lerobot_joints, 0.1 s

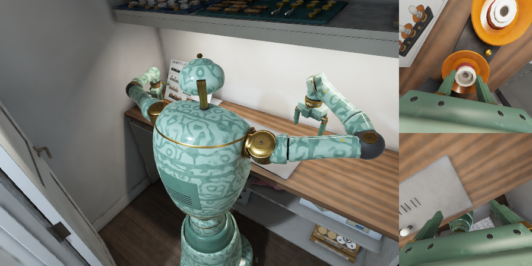R joints 127 74 -97 124 -118 130 -153, 370 -335 1087, -2 0 -100, -39 -92 1, 110. L joints 105 73 -108 56 129 -96 -57, 461 642 926, 0 -1 -100, -93 -36 0, 45. Torso joints 296. Base. Camera -541 -443 1772, 62 48 -63, 54 -83 -10
{"right_j1.pos": 127.3, "right_j2.pos": 74.4, "right_j3.pos": -97.0, "right_j4.pos": 123.8, "right_j5.pos": -118.2, "right_j6.pos": 129.8, "right_j7.pos": -152.7, "right_grip.pos": 100, "left_j1.pos": 105.0, "left_j2.pos": 72.5, "left_j3.pos": -108.5, "left_j4.pos": 56.0, "left_j5.pos": 128.7, "left_j6.pos": -96.4, "left_j7.pos": -57.2, "left_grip.pos": 40, "t1.pos": 295.5, "forward.pos": 0.0, "left.pos": 0.0, "turn_left.pos": 0.0}

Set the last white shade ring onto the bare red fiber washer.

{"right_j1.pos": 127.3, "right_j2.pos": 74.4, "right_j3.pos": -97.0, "right_j4.pos": 123.8, "right_j5.pos": -118.2, "right_j6.pos": 129.8, "right_j7.pos": -152.7, "right_grip.pos": 100, "left_j1.pos": 103.5, "left_j2.pos": 72.2, "left_j3.pos": -108.4, "left_j4.pos": 55.5, "left_j5.pos": 128.5, "left_j6.pos": -94.8, "left_j7.pos": -58.2, "left_grip.pos": 33, "t1.pos": 295.5, "forward.pos": 0.0, "left.pos": 0.2, "turn_left.pos": 0.0}
